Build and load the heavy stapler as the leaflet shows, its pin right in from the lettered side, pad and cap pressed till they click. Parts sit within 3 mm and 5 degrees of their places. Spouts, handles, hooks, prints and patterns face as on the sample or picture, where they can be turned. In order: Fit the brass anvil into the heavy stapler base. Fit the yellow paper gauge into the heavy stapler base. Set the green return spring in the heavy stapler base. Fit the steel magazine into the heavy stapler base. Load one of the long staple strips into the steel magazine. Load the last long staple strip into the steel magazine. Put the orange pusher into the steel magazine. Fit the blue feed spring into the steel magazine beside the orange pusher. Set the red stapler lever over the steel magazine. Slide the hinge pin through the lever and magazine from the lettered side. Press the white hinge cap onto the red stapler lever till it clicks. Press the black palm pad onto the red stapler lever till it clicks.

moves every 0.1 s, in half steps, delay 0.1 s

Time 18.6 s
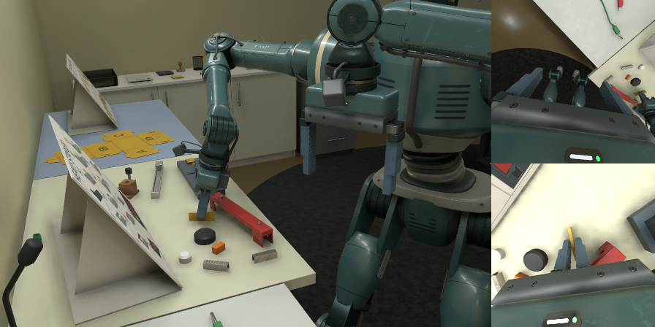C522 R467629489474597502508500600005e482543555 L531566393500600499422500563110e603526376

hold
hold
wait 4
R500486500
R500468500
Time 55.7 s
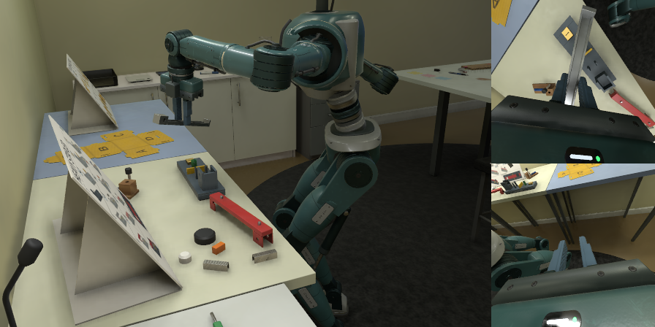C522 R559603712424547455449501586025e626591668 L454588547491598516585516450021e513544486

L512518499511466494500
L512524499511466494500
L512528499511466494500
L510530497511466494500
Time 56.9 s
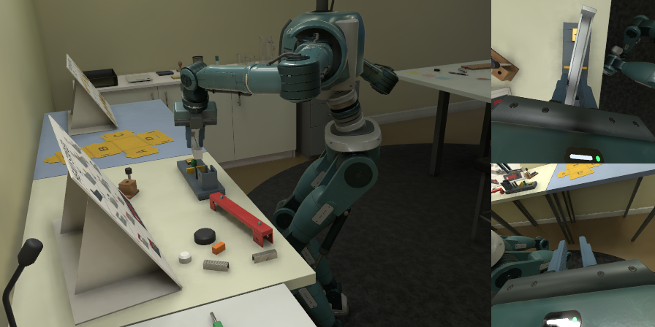C522 R559603712424547455449501586025e626591668 L460606546488594533597504524021e526548482

L504514499506484495500
L503508500503490498500
L503504500502496499500
hold
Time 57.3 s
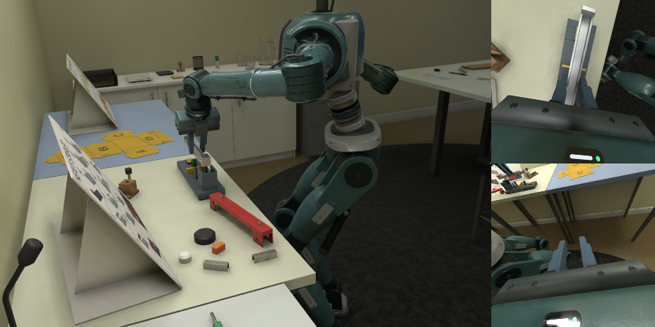C522 R559603712424547455449501586025e626591668 L461609546487593535594500534021e527549482

hold
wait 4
L498500501
L500504503
L500508507
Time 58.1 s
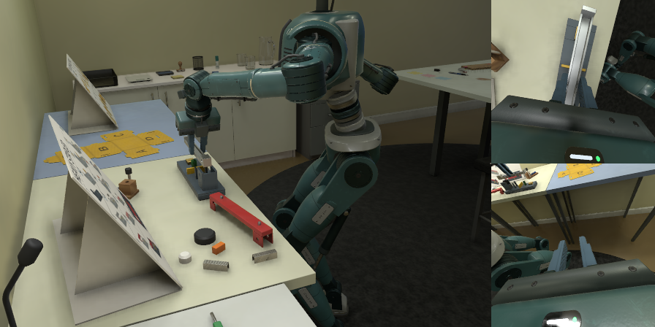C522 R559603712424547455449501586025e626591668 L461609546487593535594500534021e527549482

L500510507
L499510506
L500510503
L501510502
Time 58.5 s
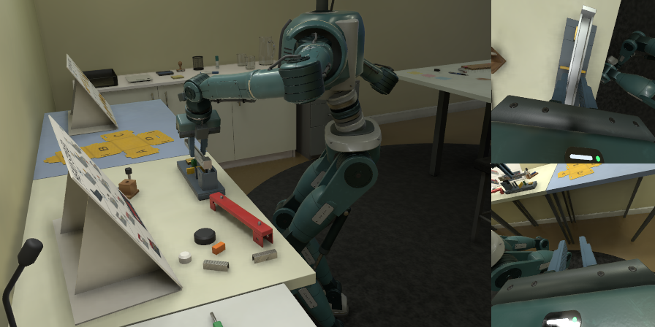C522 R559603712424547455449501586025e626591668 L461611548487593535594500534021e526549482

L501512502
L500512500
L500510500
L500510500
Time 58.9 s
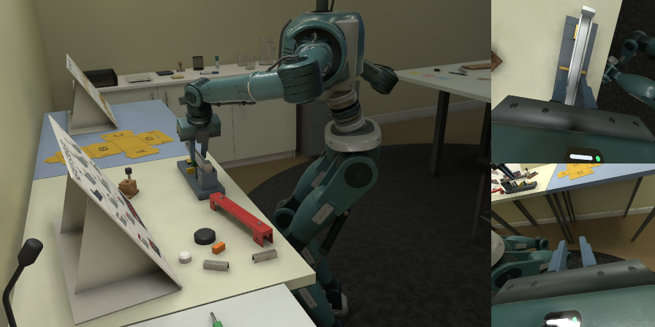C522 R559603712424547455449501586025e626591668 L461614548487593535594500534021e525549482

L500510500
L500512500
L502512499
L502512499
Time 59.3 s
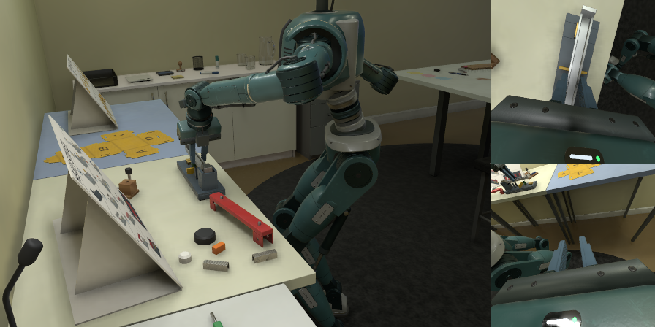C522 R559603712424547455449501586025e626591668 L461617548487593535594500534021e525549482

L500508497
L500506497
L500504497
L500504497
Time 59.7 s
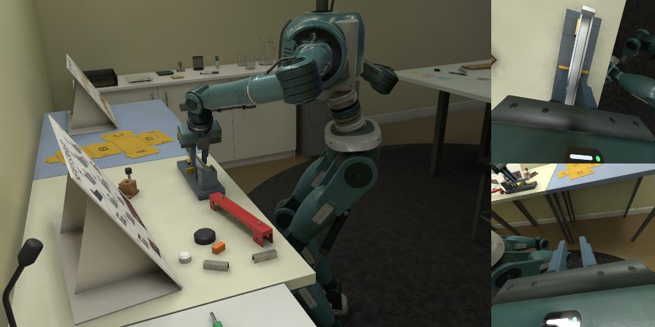C522 R559603712424547455449501586025e626591668 L461618547487593535594500534021e525549482

hold
hold
hold
L500500500500500500510
L500500500500500500509
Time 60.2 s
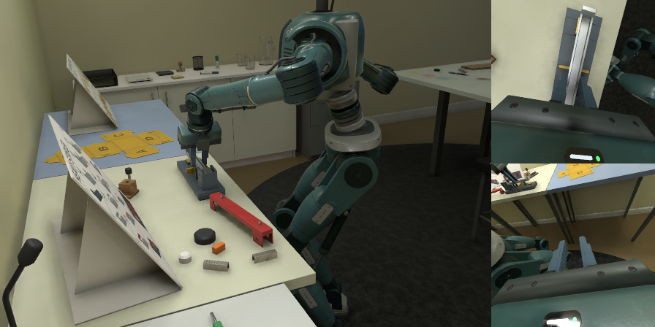C522 R559603712424547455449501586025e626591668 L461619547487593535594500534022e525549482

hold
hold
L500494500
L500480500
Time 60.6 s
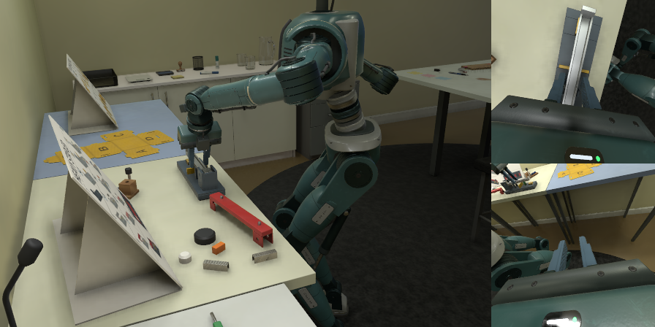C522 R559603712424547455449501586025e626591668 L461618547487593535594500534030e525549482

L500456500
L500430500498502501500
L506422488497508502497
L518444458492520506500
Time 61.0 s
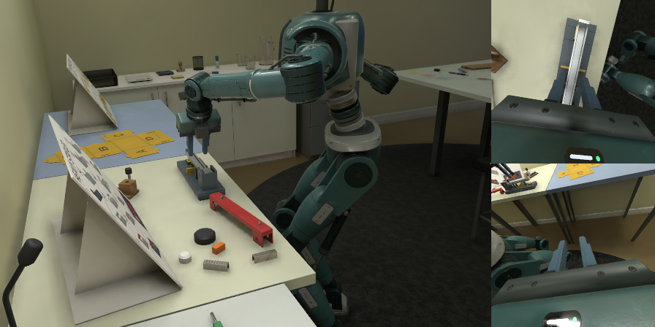C522 R559603713424547455449501586025e626591668 L461606546487593534595502532028e528548482

L529472430490530507500
L536490412488534507500
L538498408488534507500
L538500408488534507500e567508502
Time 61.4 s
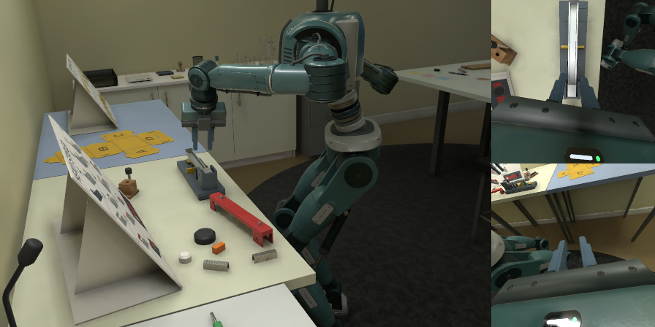C522 R559603712424547455449501586025e626591668 L468602530489595530599509509027e542548480

L538502408488534507500e562510503
L538502408486534505500e561506504
L540500407486536505500e553506507
L540500407488536504500
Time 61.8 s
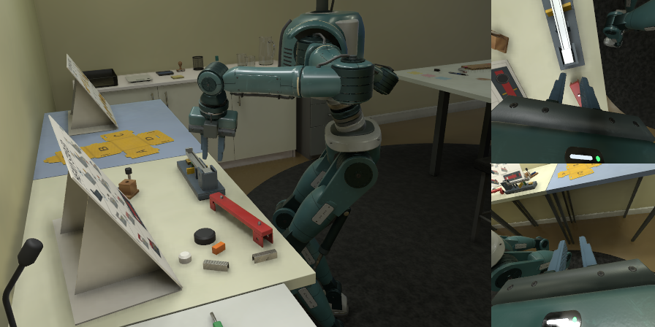C522 R559602712424547455449501586025e626590668 L476602510491597524598513484027e554550481

L540500407488536504500
L540500407488536504500
L538500408488538504500e532506509
L540502407488538501500
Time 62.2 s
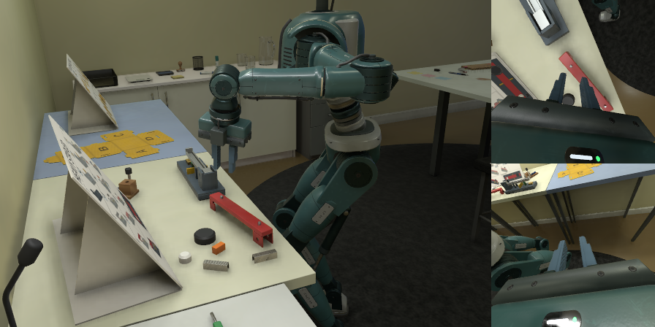C522 R559603712424547455449501586025e626590668 L484602491493598518590514458027e563551483

L538500405488538501500
L538500405488538501500
L540500407488538501500e516500505
L541500406488538501500e514502505
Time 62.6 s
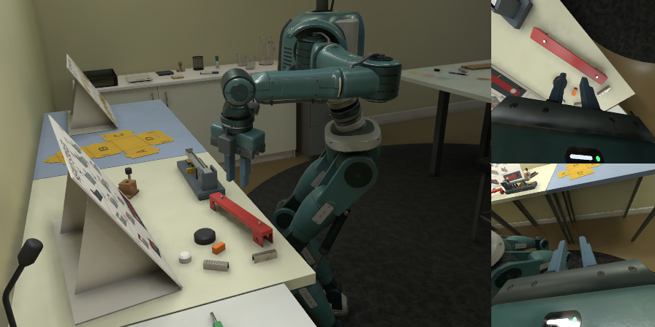C522 R559603712424547455449501586025e626591668 L492603471496599512575511434027e567550484

L540502407490538500500e507500502
L538510408489538498500e500496500
L535528418489538498500e496498498
L529552430490538497500e494504499
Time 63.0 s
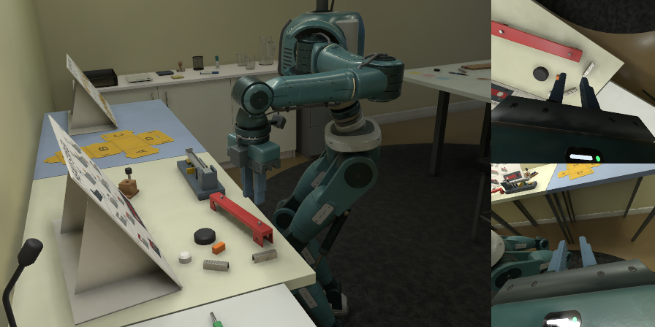C522 R559603712424547455449501586025e626591668 L500605452498600506554506416027e568550484

L521572449490534497500e494510499
L511580472493526498500
L504572489494518499500
L500550497497512500500
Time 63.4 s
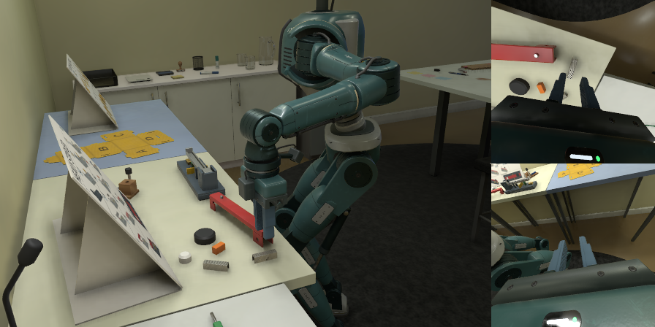C522 R559603712424547455449501586025e626590668 L503620445500600501537501407027e566552483

L500530500498506501500
L500514500
hold
hold
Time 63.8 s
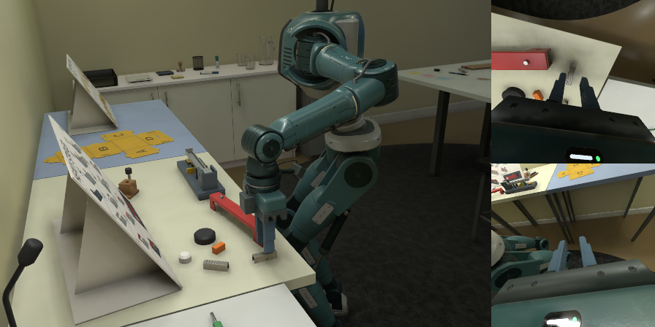C522 R559603712424547455449501586025e626590668 L503625445500600500534500406027e565552483

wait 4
L498508504
L496516505
L496520505
L498522504
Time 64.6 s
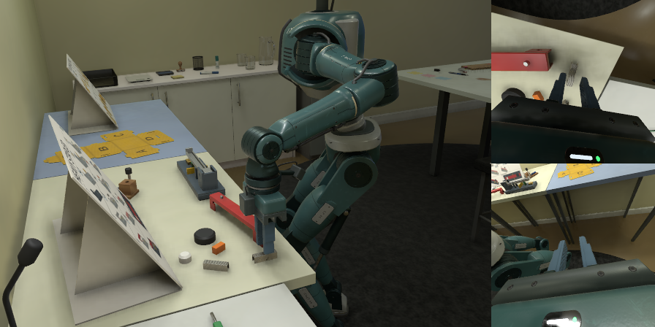C522 R559603712424547455449501586025e626590668 L503627446500600500534500406027e565552483

L498518501
L500514500
hold
hold
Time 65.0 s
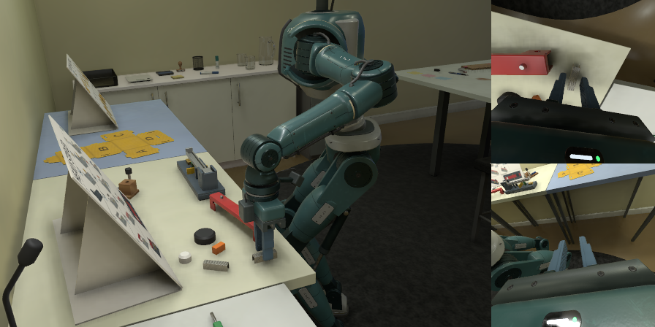C522 R559603712424547455449501586025e626590668 L503630446500600500534500406027e564552483

L500500500
L500500500500500500482
hold
hold
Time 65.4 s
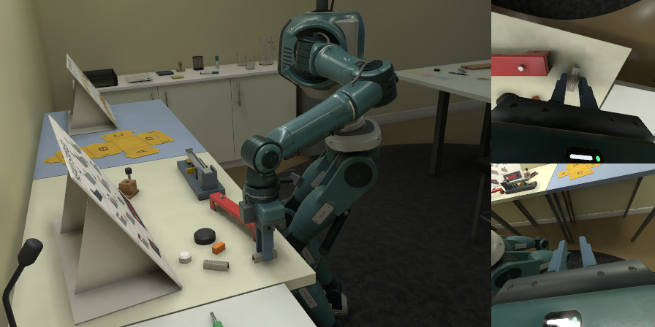C522 R559603712424547455449501586025e626590668 L503630446500600500534500406014e564552483

hold
hold
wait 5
L500484500e507504502
L500466500e510502503
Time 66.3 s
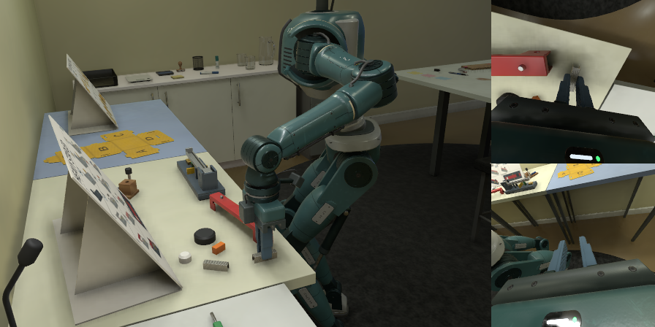C522 R559603712424547455449501586025e626591668 L503629446500600500534500406012e564553483

L500440500e512494503
L498418501e512486503
L498402504e512484503
L496396511502504499500e506484501
